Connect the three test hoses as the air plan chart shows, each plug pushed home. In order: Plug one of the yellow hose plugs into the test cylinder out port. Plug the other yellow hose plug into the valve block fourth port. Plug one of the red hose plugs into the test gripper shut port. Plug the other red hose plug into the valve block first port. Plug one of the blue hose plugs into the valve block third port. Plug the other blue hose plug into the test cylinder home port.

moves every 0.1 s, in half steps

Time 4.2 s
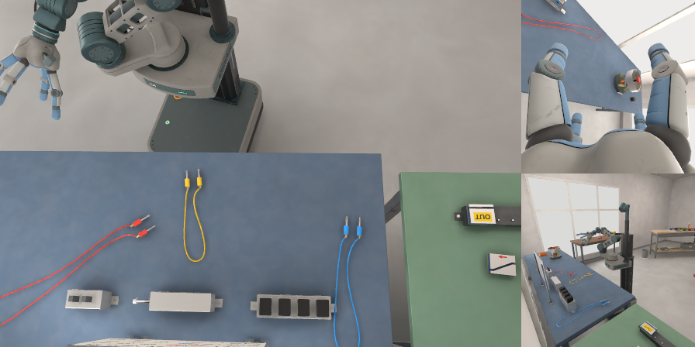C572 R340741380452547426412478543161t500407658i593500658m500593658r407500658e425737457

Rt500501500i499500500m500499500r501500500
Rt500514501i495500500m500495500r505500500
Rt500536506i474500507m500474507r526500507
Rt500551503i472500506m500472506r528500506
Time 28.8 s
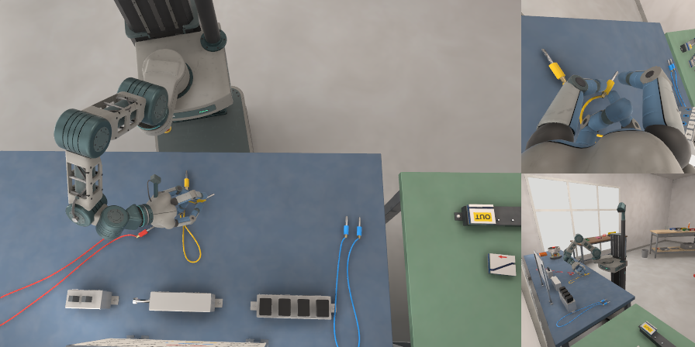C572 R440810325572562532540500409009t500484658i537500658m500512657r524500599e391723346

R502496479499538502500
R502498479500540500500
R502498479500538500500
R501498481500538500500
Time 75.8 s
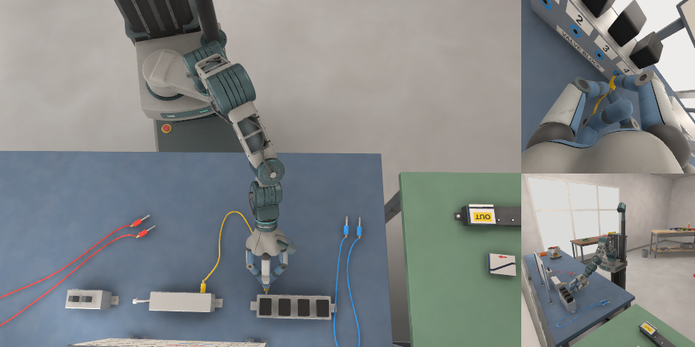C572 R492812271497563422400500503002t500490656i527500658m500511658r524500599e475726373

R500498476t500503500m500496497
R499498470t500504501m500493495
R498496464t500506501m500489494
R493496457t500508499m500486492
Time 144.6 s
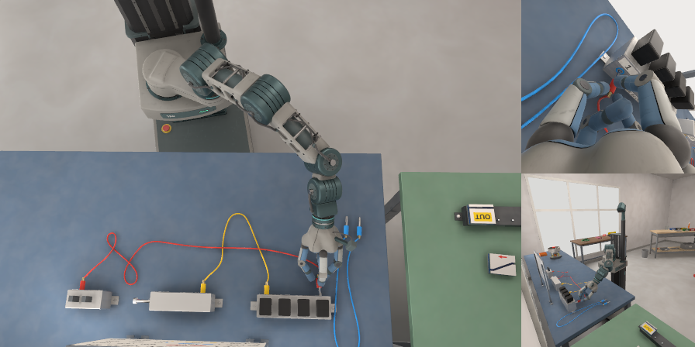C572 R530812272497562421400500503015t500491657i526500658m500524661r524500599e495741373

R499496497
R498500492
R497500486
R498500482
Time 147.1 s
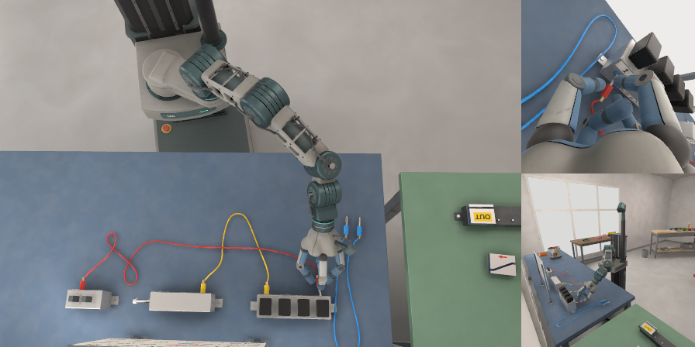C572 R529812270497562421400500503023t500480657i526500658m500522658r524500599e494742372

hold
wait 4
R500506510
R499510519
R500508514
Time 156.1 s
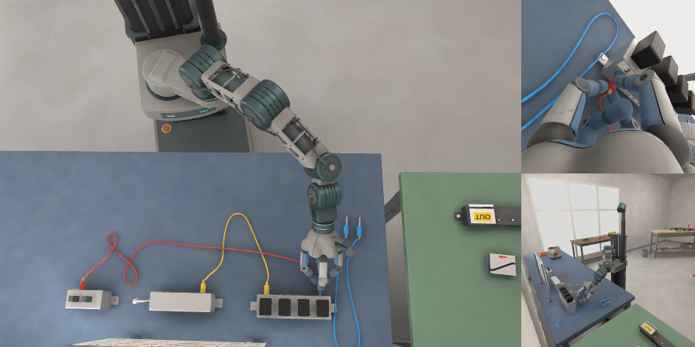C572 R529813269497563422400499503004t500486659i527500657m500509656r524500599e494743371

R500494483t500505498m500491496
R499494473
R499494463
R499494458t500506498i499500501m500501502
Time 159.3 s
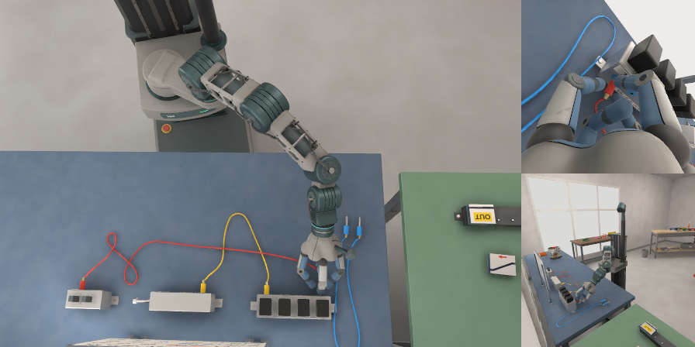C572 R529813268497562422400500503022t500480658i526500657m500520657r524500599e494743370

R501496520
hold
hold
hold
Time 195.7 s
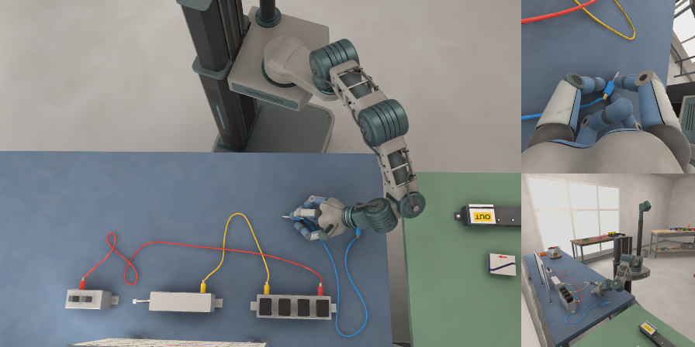C572 R517819314423563512515500599021t500480657i526500658m500520657r524500599e566746358

Rt500501500
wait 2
Rt500507501i505500499m500494500
Rm500495500
Rt500507501i506500500
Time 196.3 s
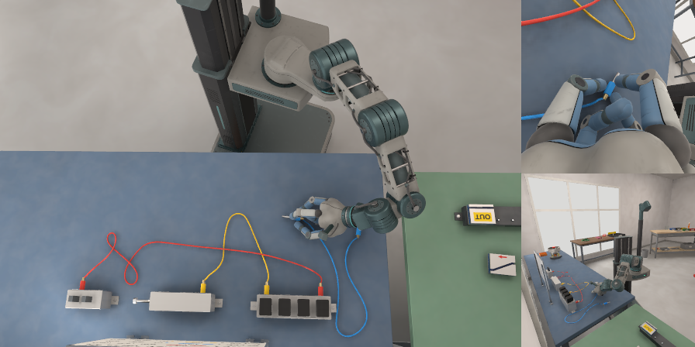C572 R517819314423563511515501599014t500484659i529500657m500517658r524500599e566746358

Rt500507501i507500501m500498500
Rt500509499
Rt500511496m500498500
Rt500508495i502500500m500497499
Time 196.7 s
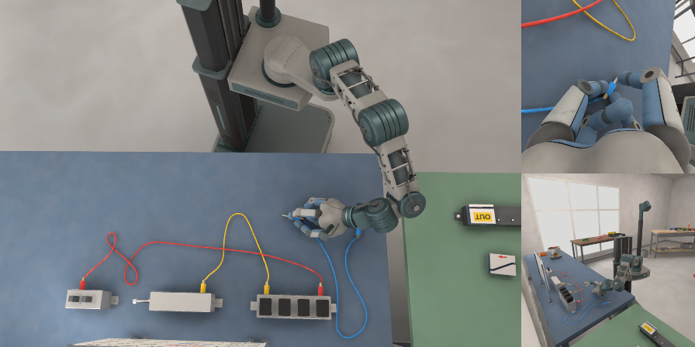C572 R517819314423563511515502599009t500489660i535500658m500517658r524500599e566746358

R499508504t500499498m500495499
Rt500493500
Rt500493499
Rt500494499
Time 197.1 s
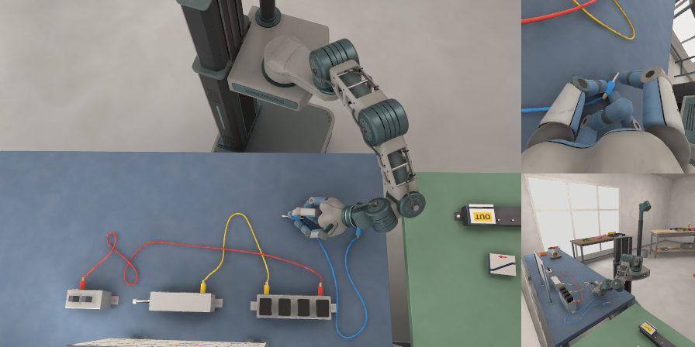C572 R517819315423563512515501599010t500485658i537500658m500514658r524500599e566746358

Rt500499499
Rt500505499
Rt500502500m500499500
R499504497t500502500
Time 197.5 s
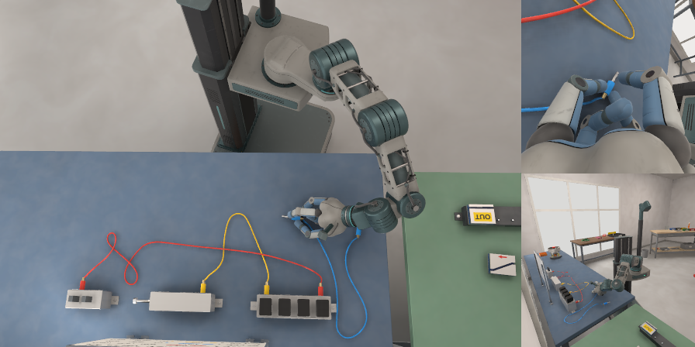C572 R517819315423563512515500599010t500485657i537500658m500514658r524500599e566746358

Rt500502500
R499502497t500502500
Rt500502500
R499500497t500502500m500499500
hold
R500498500t500502500
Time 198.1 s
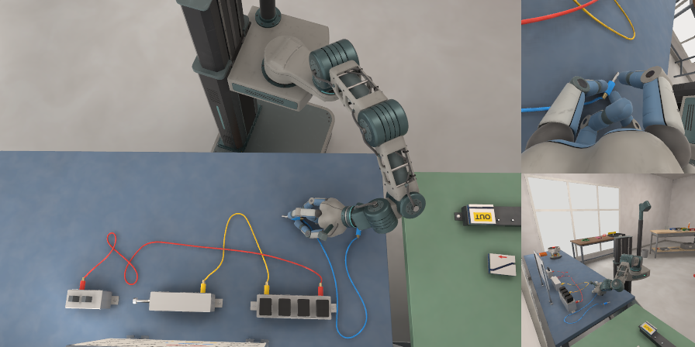C572 R517819314424563512515500599010t500486658i537500658m500515659r524500599e566746358

Rt500502500
R500496500t500503499m500498499
R500492500t500504498
R500484500t500505498m500498499
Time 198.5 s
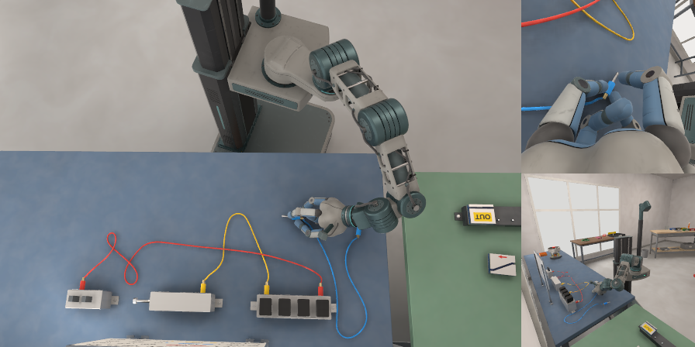C572 R517818314424563512515500599009t500487658i537500658m500516659r524500599e566745358

R500476500m500498499
R500466500t500504498m500498499
R500462500t500502499m500498499
R500474500
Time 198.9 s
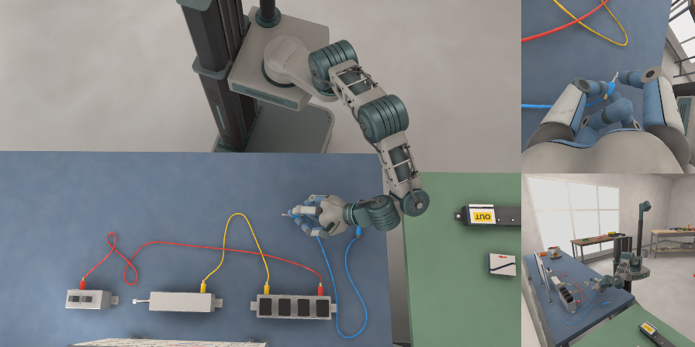C572 R517811314424564511515500599009t500489658i537500658m500517659r524500599e565742359

hold
hold
hold
hold
R498500496500492500500
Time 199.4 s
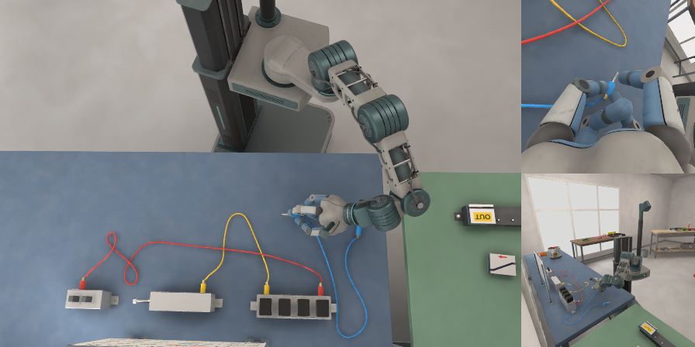C572 R517811314424563512515500599009t500489658i537500658m500517659r524500599e565742359

R496498492500482500500
R493496488500472500500
R491496484500464500500
R491496482500460500500
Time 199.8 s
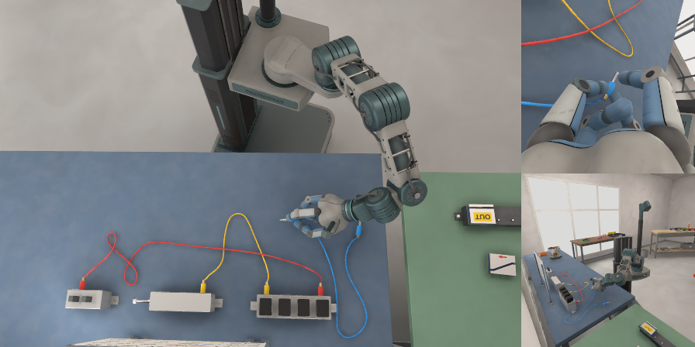C572 R516810311423563498496499600009t500489658i537500658m500517659r524500599e565736365

R491496482498460499500
R491498482498460499500
R490498483500460500500
R490496483500460500500
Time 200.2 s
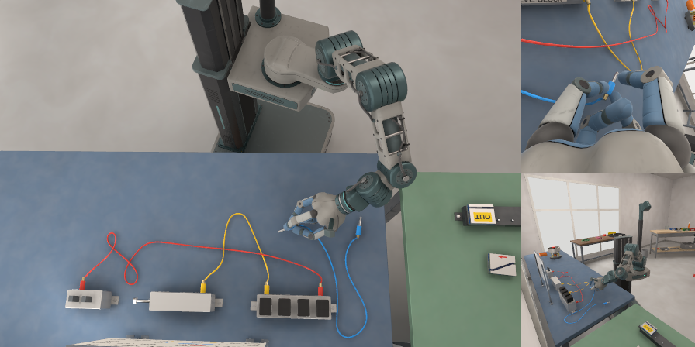C572 R514810307426563478471500596009t500489658i537500658m500517659r524500599e562728374

R491496482498462499500
R489496480498462499500
R489496480500460500500
R488496482500460500500
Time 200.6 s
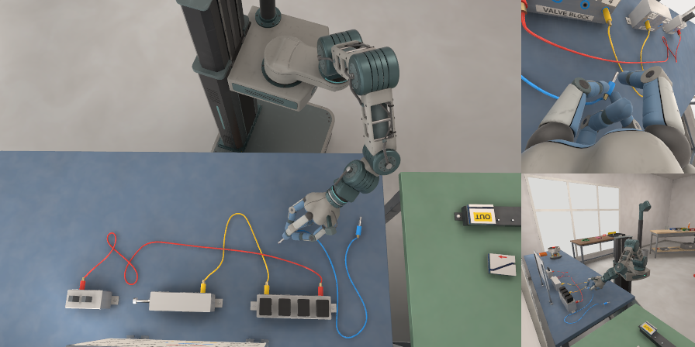C572 R512809303435563458445500584009t500489658i537500658m500517659r524500599e557721380

R488496482500462500500
R488496482500462500500
R486498481499460497500
R486498481499460497500
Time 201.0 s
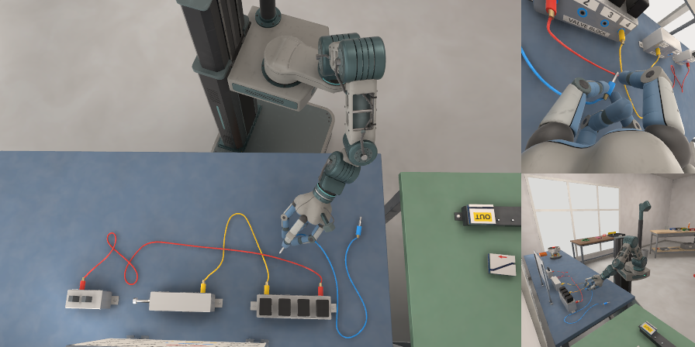C572 R510808298452563439421500562009t500489658i537500658m500517659r524500599e548716384

R486498481501460498500
R487496479500460500500
R486496481500460500500
R486498481501462498500
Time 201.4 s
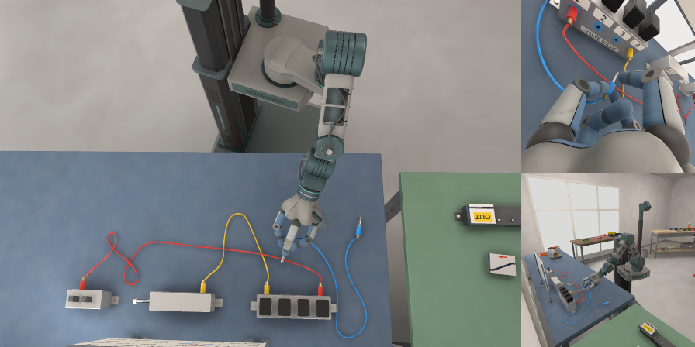C572 R508808294469563429408500540009t500489658i537500658m500517659r524500599e538712386

R487498477499462497500
R486502464499462497500
R485508454500464500500
R492518448500476500500
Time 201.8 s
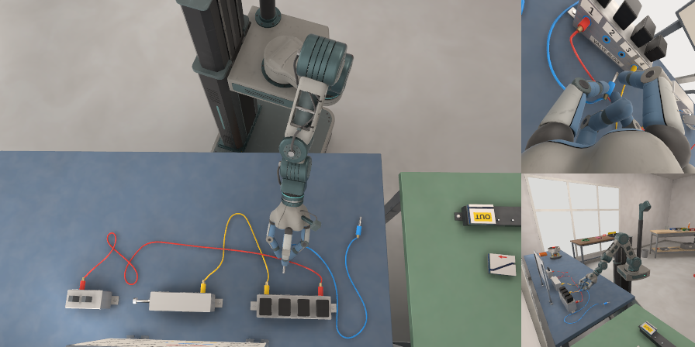C572 R506808286491563423401500511009t500489658i537500658m500517659r524500599e526712380

R497522452
R500514471
hold
R500500500500498500500
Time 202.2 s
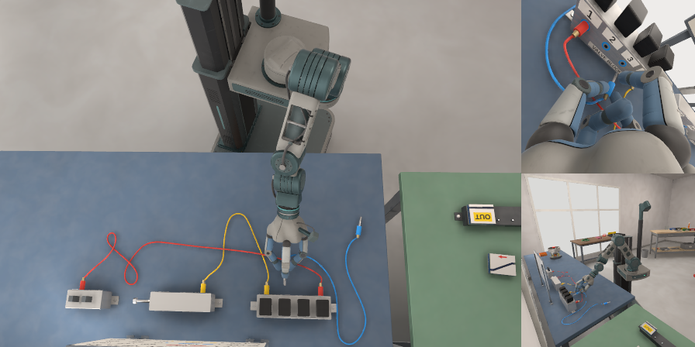C572 R505811279494563423400500507009t500489658i537500658m500517659r524500599e522715375

hold
hold
hold
hold
hold
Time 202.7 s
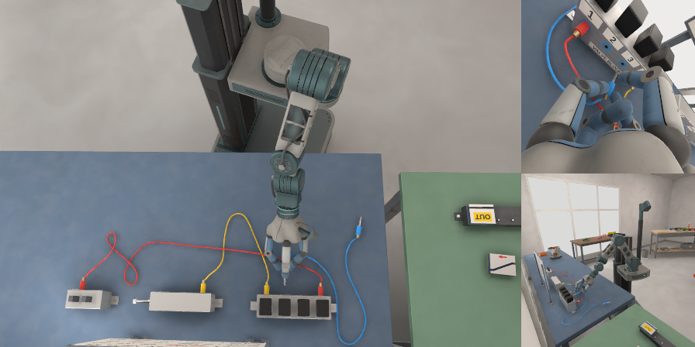C572 R505811279495563423400500506009t500489658i537500658m500517659r524500599e522715374

R500500483500504500500
R500500468500506500500
R501500467500506500500
R500500478
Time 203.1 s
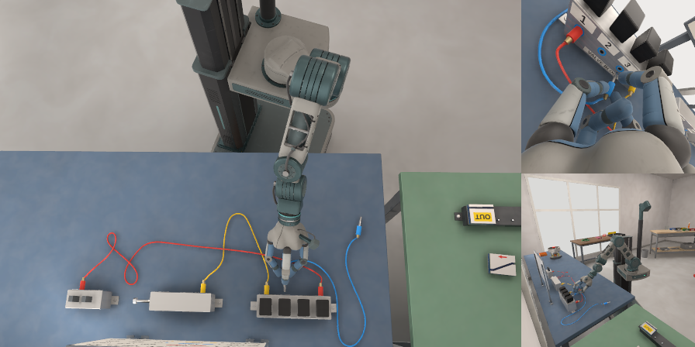C572 R505811274493564423400500510009t500489658i537500658m500517659r524500599e523717372

R498498484
R499500487
R500500486
R501500488
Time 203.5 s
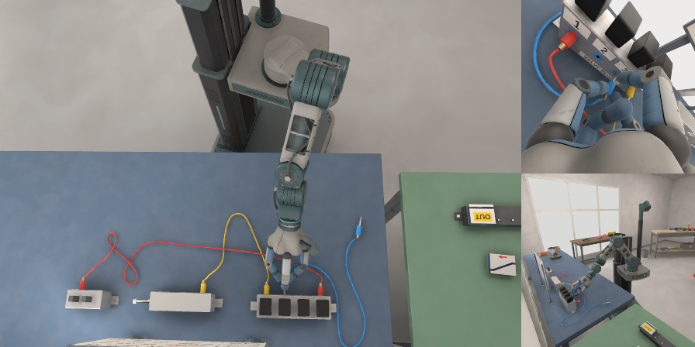C572 R505811272492563423400500510009t500489658i537500658m500517659r524500599e523718370

hold
R499500497
R499504497
R499510497
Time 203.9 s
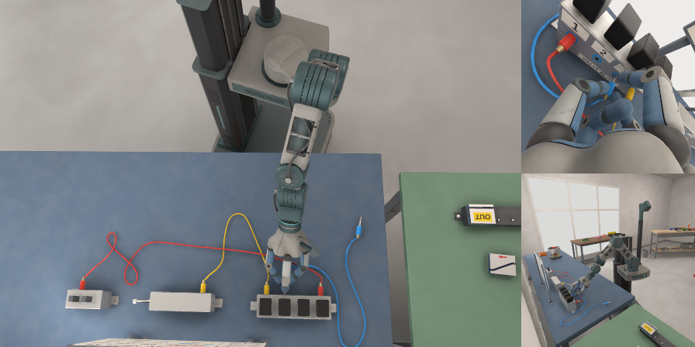C572 R505811270492563423401500510009t500489658i537500658m500517659r524500599e523718369

R499508497
hold
hold
R500504500500498500500
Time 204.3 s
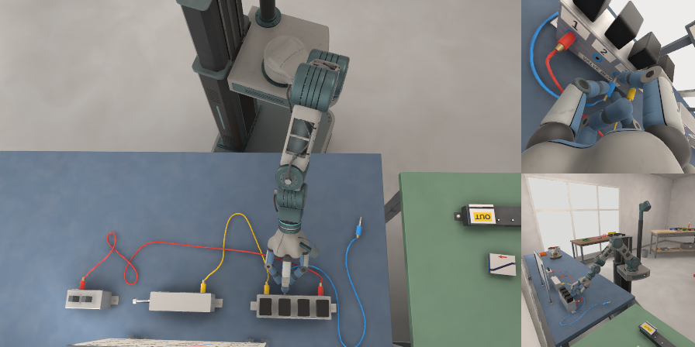C572 R505812270492563423400500510009t500489658i537500658m500517659r524500599e523719368

R500504500500496500500
R497504501500496500500
R499504502498496499500
R499504502498494499500
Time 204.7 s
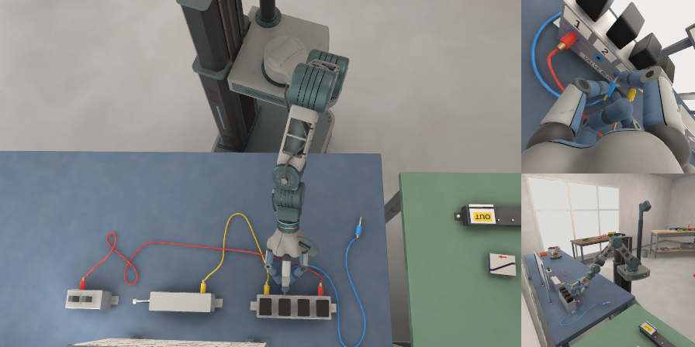C572 R505812270495562422400500507009t500489658i537500658m500517659r524500599e522719368

R499506502500494500500
hold
R499506502500496500500
R497508505
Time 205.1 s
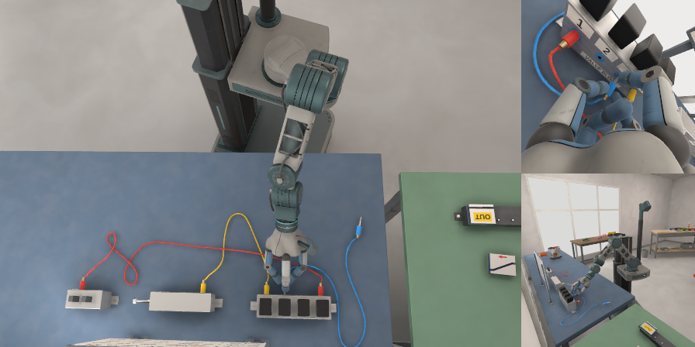C572 R505812270497562421400500503010t500489658i537500658m500517659r524500599e520719368

R495508511501496498500e482498495
R496508517t500500499
R496504517t500500499m500498499
hold
